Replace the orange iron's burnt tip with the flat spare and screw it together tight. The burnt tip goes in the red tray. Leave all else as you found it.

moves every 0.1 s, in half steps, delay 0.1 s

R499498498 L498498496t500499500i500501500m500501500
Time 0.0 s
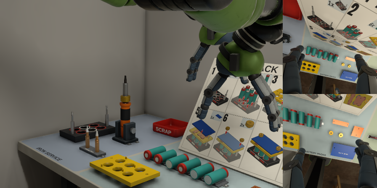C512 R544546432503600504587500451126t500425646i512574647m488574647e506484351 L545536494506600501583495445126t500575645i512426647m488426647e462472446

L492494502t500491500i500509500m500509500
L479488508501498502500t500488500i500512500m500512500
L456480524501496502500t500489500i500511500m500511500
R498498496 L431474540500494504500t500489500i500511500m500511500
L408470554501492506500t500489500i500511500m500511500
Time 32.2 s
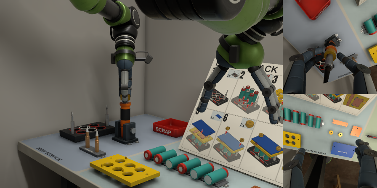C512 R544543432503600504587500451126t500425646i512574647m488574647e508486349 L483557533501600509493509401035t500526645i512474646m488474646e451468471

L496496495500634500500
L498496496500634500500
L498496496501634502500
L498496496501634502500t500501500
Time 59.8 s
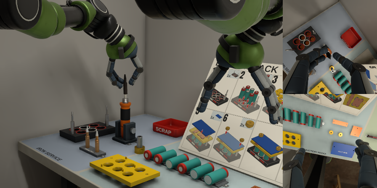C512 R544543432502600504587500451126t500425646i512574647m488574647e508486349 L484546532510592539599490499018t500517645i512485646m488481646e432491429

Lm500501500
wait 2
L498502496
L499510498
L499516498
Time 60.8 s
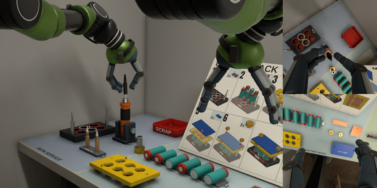C512 R544543432502600504587500451126t500425646i512574647m488574647e508486349 L484549532509592538600490499020t500519645i512482646m488481646e432491429

hold
Lt500497500i500503500m500503500
L499498498t500496500i500504500m500504500
Lm500504500
Lt500496500i500504500m500504500
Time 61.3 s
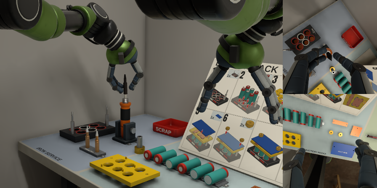C512 R544543432502600504587500451126t500425646i512574647m488574647e508486349 L484549532510592538599490499017t500517645i512484646m488483646e432491429

Lt500496500i500504500m500504500
Lt500496500i500504500m500504500
Lt500496500i500504500m500504500
Lt500496500i500504500m500505500
Lt500498500i500504500m500500501
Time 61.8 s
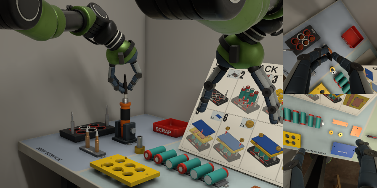C512 R544543432502600504587500451126t500425646i512574647m488574647e508486349 L484549532510592538599490499005t500511645i512489646m488489647e432491429

Lt500501500i500504500m500499500
Li500505500
Lt500495498i500503499m500505498
Lt500486494i500509496m500512496
Lt500485493i500509495m500513495
Lt500484492i500510494m500514494
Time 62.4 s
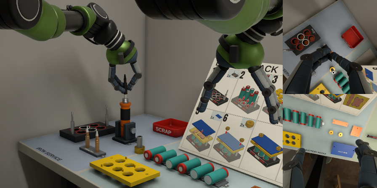C512 R544543432502600504587500451126t500425646i512574647m488574647e508486349 L484549532510592538599490499000t500509645i512495646m488490647e432491429

L498492496t500484492m500516493
L498486496i500507496
L498480496t500483491i500507496m500517492
L498474496t500481490i500509496m500519491
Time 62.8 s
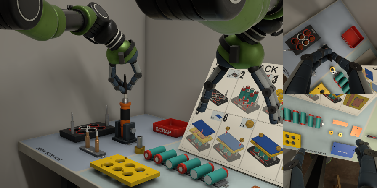C512 R544543432502600504587500451126t500425646i512574647m488574647e508486349 L484549532509592538600490499000t500509644i512497644m488489647e432491429

L498470496t500479488i500510495m500521489
L498472496t500478488i500511495m500523489
Li500509495m500523488
L498482496m500524488
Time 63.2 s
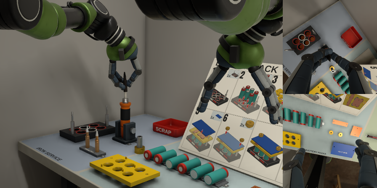C512 R544543432502600504587500451126t500425646i512574647m488574647e508486349 L484547532509592538600490499000t500508644i512499644m488489647e432491429

hold
hold
L497486495
Li500507496m500525486
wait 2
L497480495
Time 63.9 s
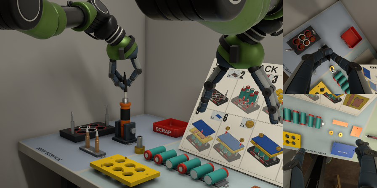C512 R544543432502600504587500451126t500425646i512574647m488574647e508486349 L484546532509592538600490499000t500507644i512499644m488489647e432491429

L497474495
L497466495
L497462495i500506497m500526486
L498462496
